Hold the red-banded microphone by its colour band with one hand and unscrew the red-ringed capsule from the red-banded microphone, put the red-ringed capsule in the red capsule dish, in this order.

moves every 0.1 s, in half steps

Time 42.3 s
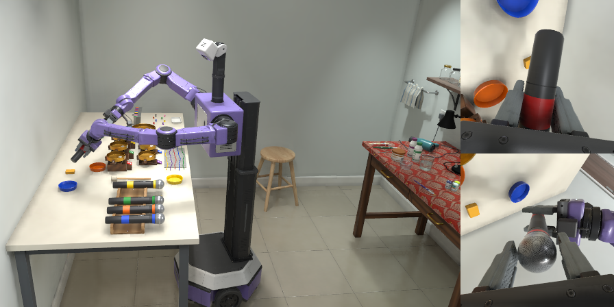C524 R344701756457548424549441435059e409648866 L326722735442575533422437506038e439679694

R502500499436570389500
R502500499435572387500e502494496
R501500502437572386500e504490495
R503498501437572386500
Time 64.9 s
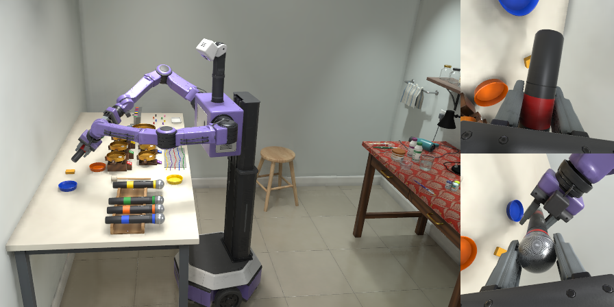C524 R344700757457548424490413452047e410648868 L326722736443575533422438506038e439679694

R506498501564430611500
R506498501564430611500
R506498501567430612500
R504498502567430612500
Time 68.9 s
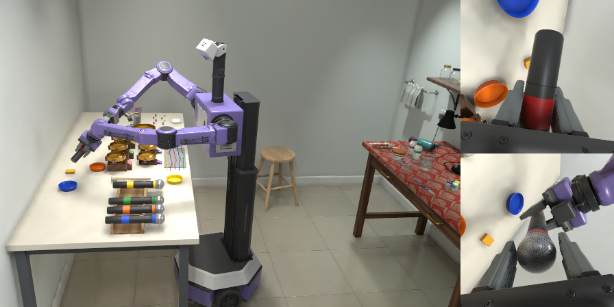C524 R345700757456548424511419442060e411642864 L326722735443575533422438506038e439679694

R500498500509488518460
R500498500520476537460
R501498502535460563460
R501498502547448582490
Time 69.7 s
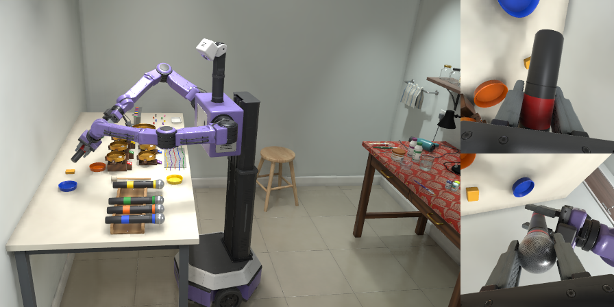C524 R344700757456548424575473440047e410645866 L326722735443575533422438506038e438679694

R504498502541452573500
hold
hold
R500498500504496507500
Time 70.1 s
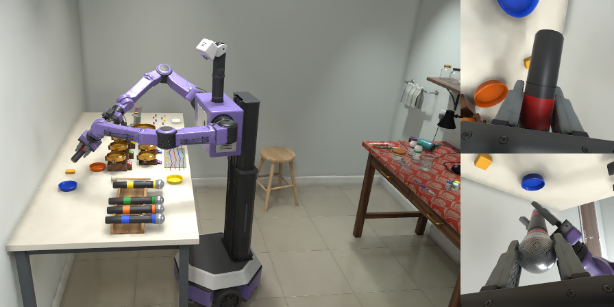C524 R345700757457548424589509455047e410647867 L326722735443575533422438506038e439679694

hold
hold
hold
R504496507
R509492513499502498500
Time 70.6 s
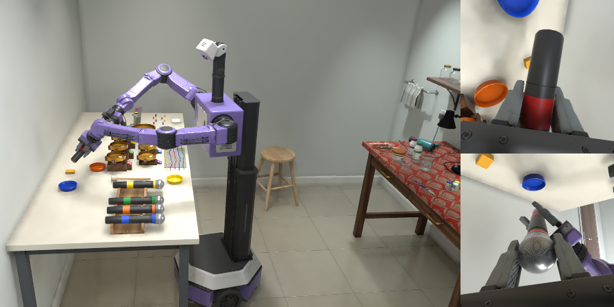C524 R345700757457548424589510456047e410647867 L326722735443575533422438506038e439679694

R512486526497506495500
R511484538494512487500
R503488551486528468500 L510496493496502501500
R488496561479544449500 L523496485489508502500
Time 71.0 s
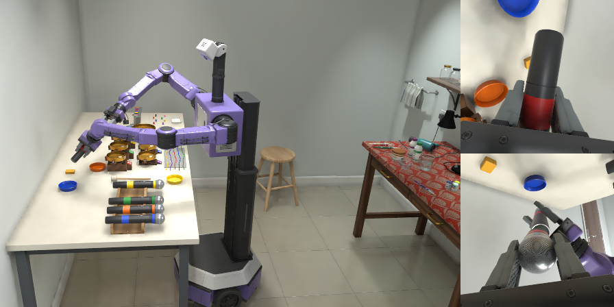C524 R346698762455549425587504451047e413646872 L326722735443575533422438507038e439679694

R478506568471560435500 L542496470481514503500
R468512571467572426500 L558498457473522503500
R465516574463580422500 L572498445468526502500
R463520575458584422500 L579500443465530502500
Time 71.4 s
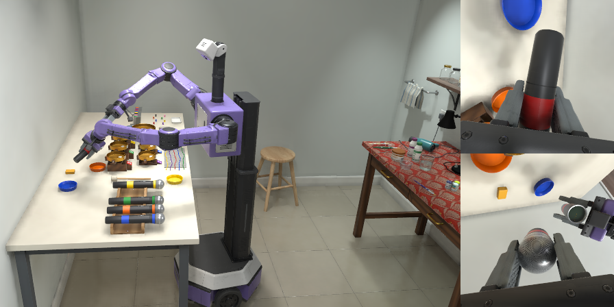C524 R342699773450555433560466427047e416645875 L333721730444578529425438521038e443676684

R463524578456586426500 L583500440462532501500
R463524578454588427500 L584504439462534501500
R463526578452590431500 L584506439461534499500
R463528578451592434500 L586510438463534498500
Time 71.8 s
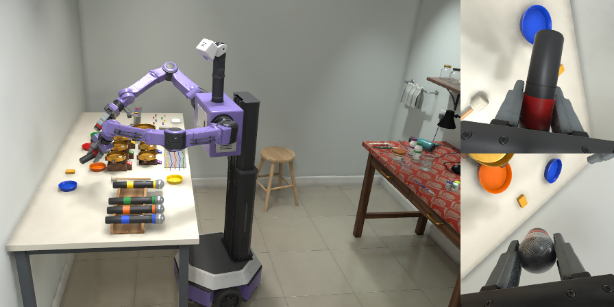C524 R336703785445561444504434425047e417646878 L346722720447582522431443545038e451672673

R463530578450594439500 L584512439463534498500
R463532578450596442500 L584512439465534497500
R463534578447598446500 L584514439463536495500
R463536578447600449500 L584516439465536494500
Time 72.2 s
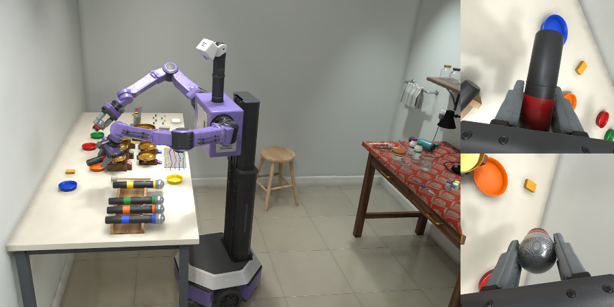C524 R330708796440567456449426457047e418647879 L359724711451586515441455567038e460668665

R463538578445600453500 L583520438465536494500
R464540576444602458500 L583522438467536493500
R464542576441602462500 L585524436466536492500
R465544578442604467500 L586526438466538492500
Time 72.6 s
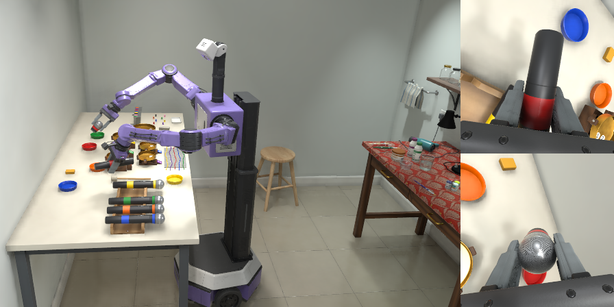C524 R324715808436571469424437513047e417650881 L371727702455589508455470584038e469666658

R465546578441604469500 L584528439467538490500
R464548579442606474500 L584530439467538490500
R464550579440606478500 L583534440469536489500
R465552578440606482500 L578538441472534490500
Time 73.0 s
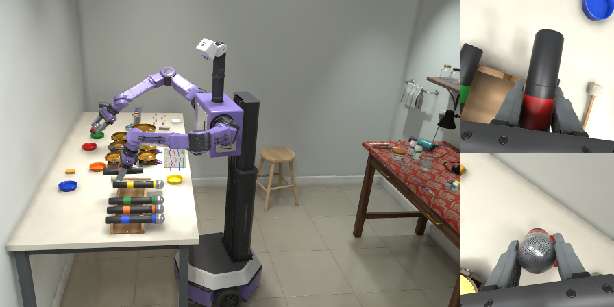C524 R319722820434573483439462569047e415655881 L384732692460592500472487595038e479665654

R467552577441604487500 L564546452476530489500
R468552571443600490500 L549550462483522492500
R473544561453582495500 L531546477488514496500
R479534545465562497500 L517538489493508497500
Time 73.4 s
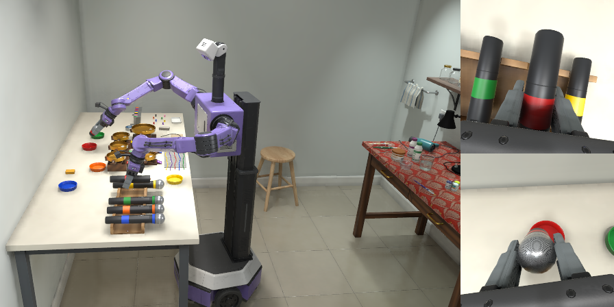C524 R313730831434575495483491598047e413660881 L393739686464593496485498599038e485667651

R490520528478538500500 L507524496
R494508513
R499502506496508501500
hold
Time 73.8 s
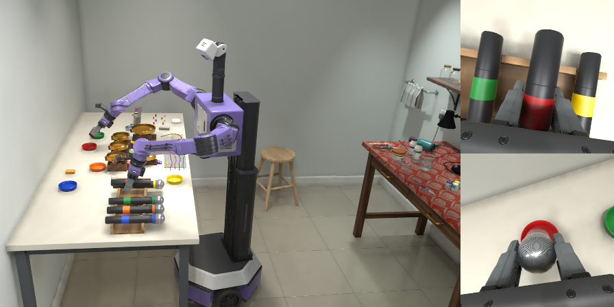C524 R312733835433575500499500600047e412661880 L393742685464593495486500599038e485667651

hold
hold
R480512499 L502510499
R460526500 L502522499
R442548500 L502540499
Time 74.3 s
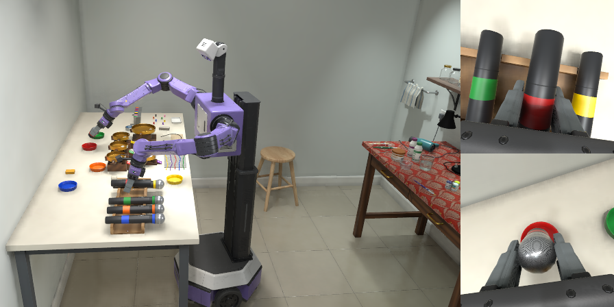C524 R310734835433575500500500600047e411662879 L394743685464593495486500599038e485668651

R441564501 L499554498
R454570499 L500554500
R471570500 L502548499
R486556500 L503536501
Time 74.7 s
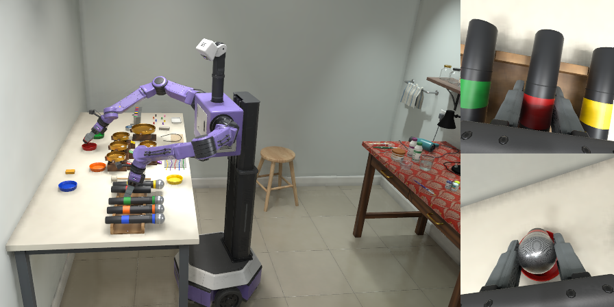C524 R302744835434575500500500600047e405667871 L393751685464593495486500599038e483670652

R496542501 L503524501
R498524501 L501514502
hold
hold
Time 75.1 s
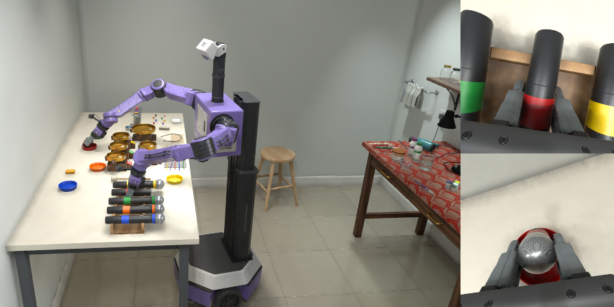C524 R301750835433575500500500600047e404670869 L393755685464593495486500599038e482672652

hold
R500502500502500499510 L502502499500500500522
R500502500502500499508
hold
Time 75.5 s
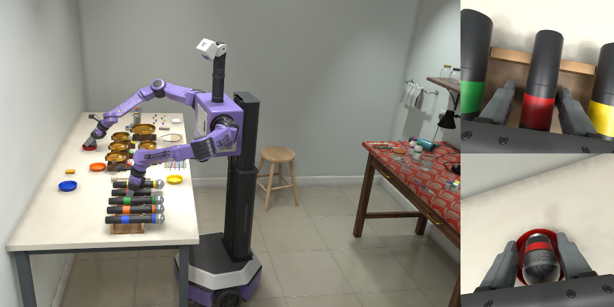C524 R301750835433575500500500600055e404670869 L393755685464593495486500599060e482672652

L500500500
R503498501 L500498500
R503490501 L500490500
R507478500 L500476500
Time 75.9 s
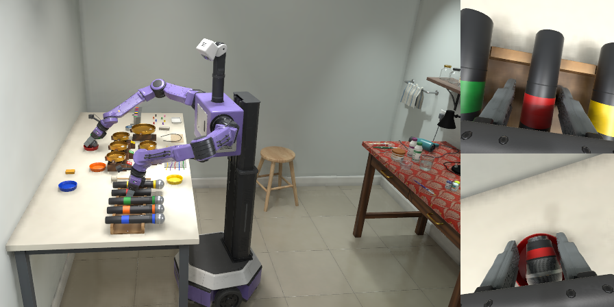C524 R301750835433575500500500600055e404670869 L393755685464593495486500599060e482672652

R512452499 L500448500
R519428499 L500420500499500503500
R527398501 L500400500499500510500
R534378501500500500505 L503392501497500521500
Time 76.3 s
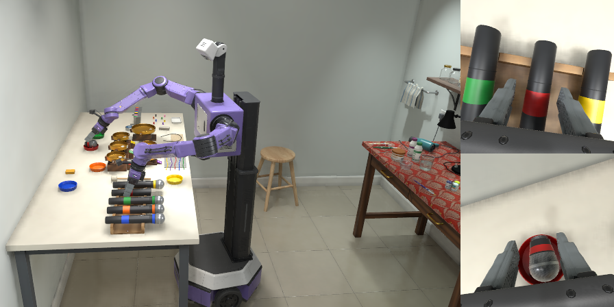C524 R303741835433575500499500600055e406665873 L393745685463593495486500599060e485668651

R539364501 L503394501497498531500
R540360500499500498506 L504400499495498539500
R538374499 L504414499495500539500
R531396499 L503432501496500534500
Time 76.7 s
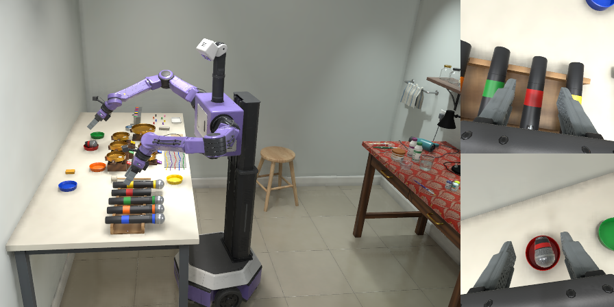C524 R309720835433574500499500600066e413657880 L394729685447584492485500599060e495667649

R521434498 L501456502497500521500
R510464501
hold
L499498498499500503500
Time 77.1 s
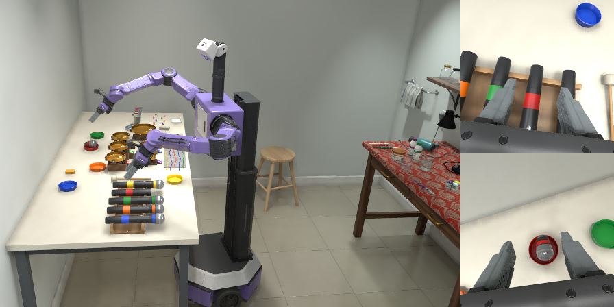C524 R312712835434575500499500600066e416655882 L394724685440579492486500599060e499668648

hold
hold
hold
L501500502
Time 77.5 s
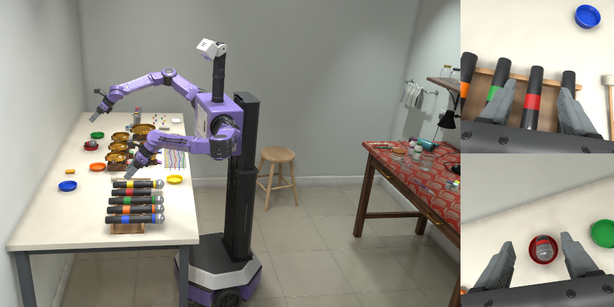C524 R312711835434575500500500600066e416655882 L394724685439579491486500599060e500668648

hold
hold
R502500499
hold
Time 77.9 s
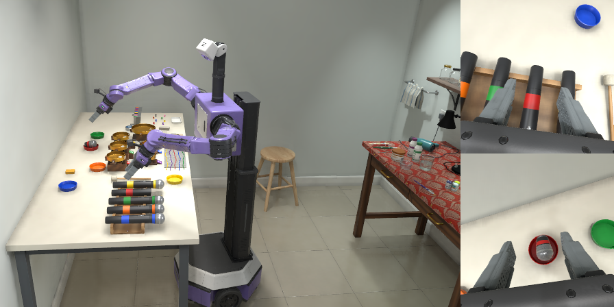C524 R312711835434575500500500600066e416655882 L394724685439579491486500599060e500668648

hold
R500500500
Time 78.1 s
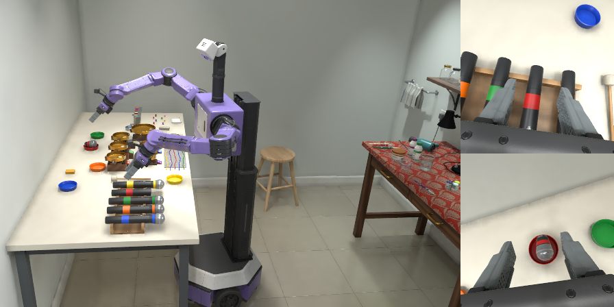C524 R312711835434575500499500600066e416655882 L394724685439579491486500599060e500668648

done
